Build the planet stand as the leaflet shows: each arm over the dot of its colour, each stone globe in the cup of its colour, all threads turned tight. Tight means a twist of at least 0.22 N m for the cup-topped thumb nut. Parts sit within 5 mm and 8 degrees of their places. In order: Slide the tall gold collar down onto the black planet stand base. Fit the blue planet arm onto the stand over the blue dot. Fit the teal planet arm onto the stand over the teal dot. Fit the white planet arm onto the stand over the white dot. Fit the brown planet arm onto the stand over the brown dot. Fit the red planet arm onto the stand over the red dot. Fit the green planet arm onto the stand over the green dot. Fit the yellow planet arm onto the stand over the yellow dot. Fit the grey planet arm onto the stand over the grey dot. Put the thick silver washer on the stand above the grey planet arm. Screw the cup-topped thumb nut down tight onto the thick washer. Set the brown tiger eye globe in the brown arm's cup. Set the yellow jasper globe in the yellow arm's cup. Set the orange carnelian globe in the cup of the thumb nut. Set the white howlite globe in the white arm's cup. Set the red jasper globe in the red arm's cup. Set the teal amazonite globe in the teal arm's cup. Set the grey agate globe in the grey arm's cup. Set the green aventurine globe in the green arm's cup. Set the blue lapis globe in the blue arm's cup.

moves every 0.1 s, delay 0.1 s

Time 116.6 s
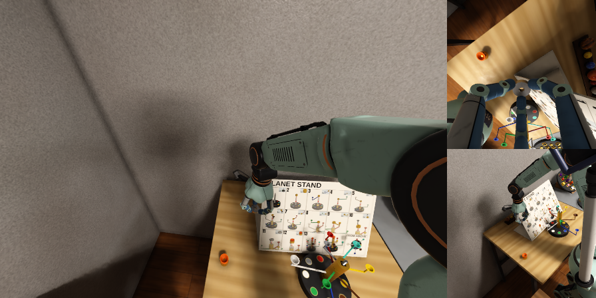C538 R531630330499600502594500534027t500479646i519511646m481511646e548520259

R552486459499513500500
R554490462499512500500
R556493464499511500500
R557498465498511500500
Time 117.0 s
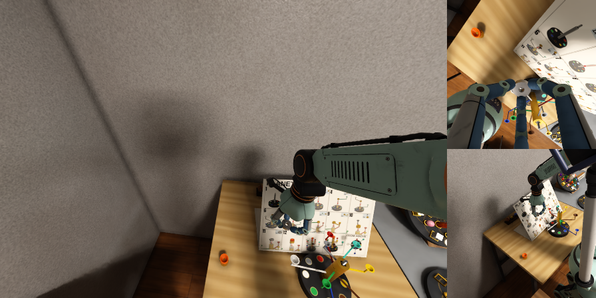C538 R553624312499600502599501516027t500479646i519511646m481511646e553513239

R558502467499510500500
R555507470499509499500
R549510473499507499500
R537510479
